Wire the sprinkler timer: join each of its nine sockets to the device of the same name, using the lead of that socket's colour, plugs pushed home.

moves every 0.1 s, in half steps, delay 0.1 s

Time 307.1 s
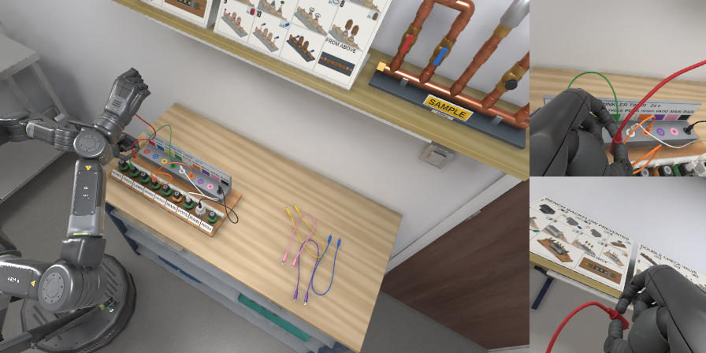C555 R430645418523543587530411536001t518534606i519557607m506545562r490543556l478542550e415672294 L402736429571565473465500406001t519466606i519444608m506455563r490457556l478458551e291733450

R521586531477498533500t500505498i500495498 L488502561501472504500e501488504
R521584531477498531500 L487502563502472506500t500490495i502510494e503490503
R522584529477500531500 L487502563500472506500e504492501
R519584525478500530500i501495497 L487502563499472504500e506492500
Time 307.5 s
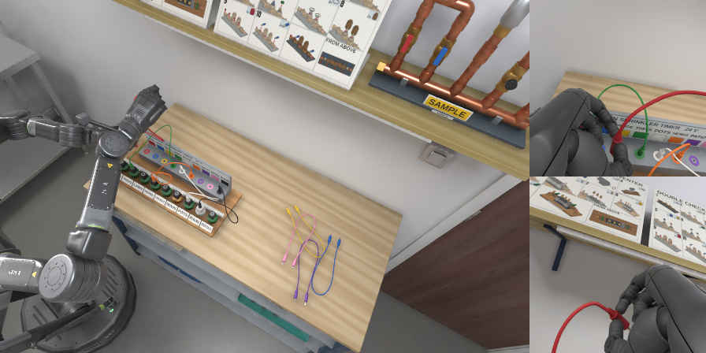C555 R435665425508560579548428550001t517535606i518557608m506545562r490543556l478542550e415670298 L400738443573567488484500401001t519466606i519444608m506455563r490457556l478458551e291731451

R513586521480500530500 L488502561501474504500
R504590511480498530500e505506522 L488506561501474504500
R494592500482494529500e506510511 L490510554499472504500
R484594489486492528500 L491520543499472504500
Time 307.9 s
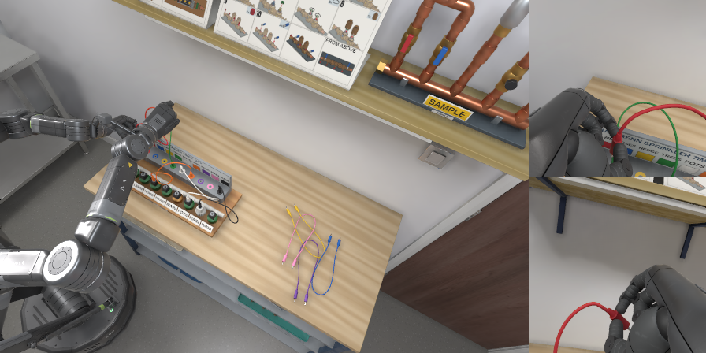C555 R438684429493572570561448559001t517535606i518557608m506545562r490543556l478542550e415670303 L399739457572570502503500400001t519466606i519444608m506455563r490457556l478458551e292729451

R477596480490492527500 L492532528499472504500
R470598474490490527500 L494546515499472504500
R468598473487490525500 L496556506499472504500
R468598475487490525500e511542488 L498562501499474503500e527520474
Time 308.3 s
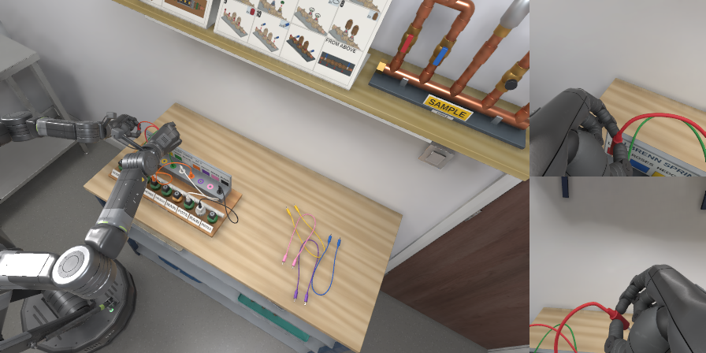C555 R433704425475574562566466567001t517535606i518557608m506545562r490543556l478542550e418677301 L397746465568572516523500403001t519466606i519444608m506455563r490457556l478458551e296731448

R467598477487490523500e510540492 L497560499499476503500
R468598475487492523500e510544492 L496558499499480503500
R468596475486492521500e509542495 L497552499499486503500
R471592476485494520500e508540497 L497546499498492501500t500488494i502511494
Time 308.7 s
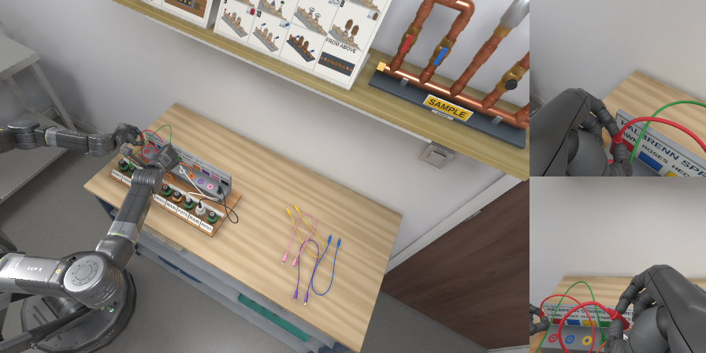C555 R427726420458573553566484574001t517535606i518557608m506545562r490543556l478542550e420685299 L397759465562574526539499408001t519466606i519444608m506455563r490457556l478458551e301735443

R475582481488494515500e507536502 L496540499498496501500
R481568487490496509500e505528503 L496532499
R489552491494498506500e504520505 L497526499
R492532496 L497516499i501512493
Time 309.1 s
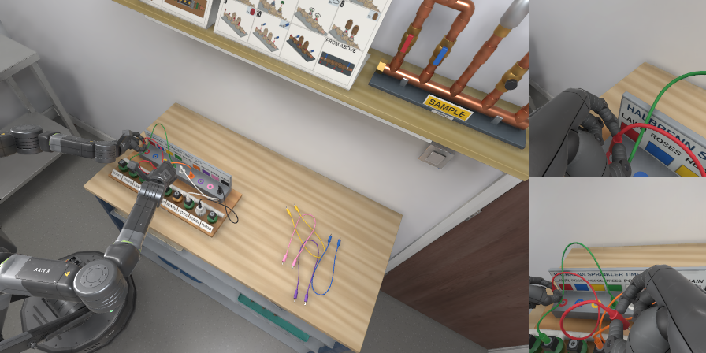C555 R422743415448572545564498577001t517535606i518557608m506545562r490543556l478542550e421692299 L397768465561574528543499410001t517465606i520444608m506455563r490457556l478458551e301739440

R496514499 L498508501
R496504499
R497498499
hold
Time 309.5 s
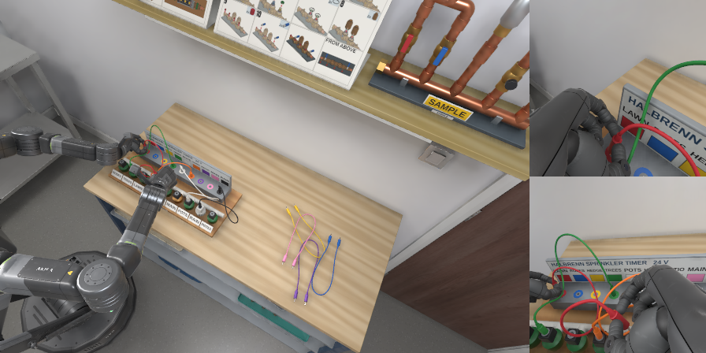C555 R421748415446572544564500577001t517535606i518557608m506545562r490543556l478542550e422694299 L397771465561574528543499410001t517465606i519444608m506455563r490457556l478458551e301740440

hold
hold
hold
hold
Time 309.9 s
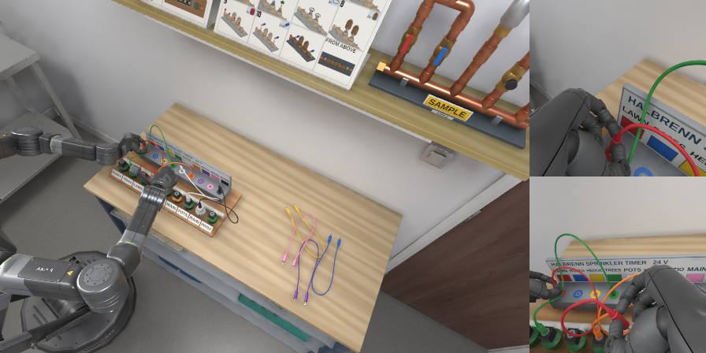C555 R421748415446572544564500577001t517535606i518557608m506545562r490543556l478542550e422694299 L397771465561574528543499410001t517465606i519444608m506455563r490457556l478458551e301740440

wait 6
L501500504504500499500
L504502507506500500500
L504504505506500500500
L499506503
L496506501502498499500
